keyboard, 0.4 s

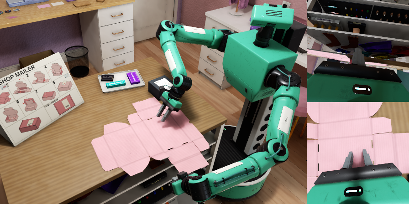R 71 956 1023, -46 84 -30, -54 0 84, 31. L 126 1014 693, -33 69 64, -89 1 -47, 0. Base. Camera 1864, 2 64 77, 100 -3 0

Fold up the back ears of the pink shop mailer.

R> a81 r5 w45 i7 e2 l11 x31
